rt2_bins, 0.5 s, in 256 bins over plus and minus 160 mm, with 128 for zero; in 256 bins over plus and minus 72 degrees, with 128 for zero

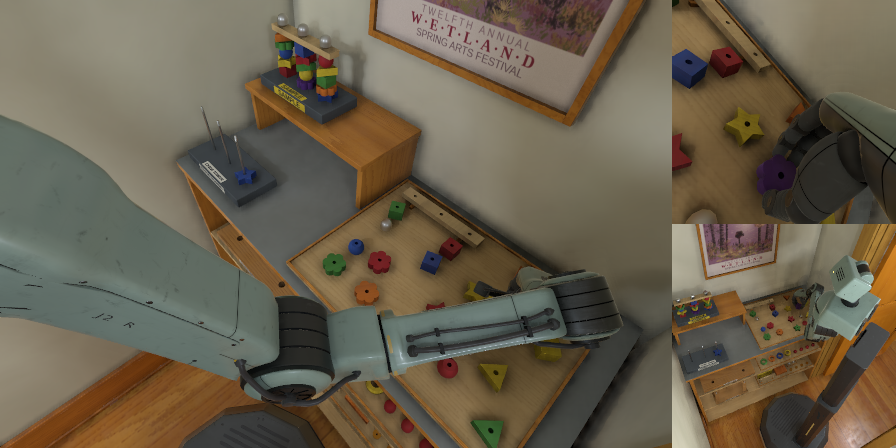R 457 -460 50, -9 1 -100, 99 -14 -9, 38, tips 19 27 148, 31 84 150, 7 84 150, -13 48 73. Base. Camera 55 -283 678, 59 25 -76, 39 -92 0

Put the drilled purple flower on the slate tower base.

0 146 204 158 128 128 124 204 128 128 128 128 128 128 128 128 128 128 129 125 128 128 128
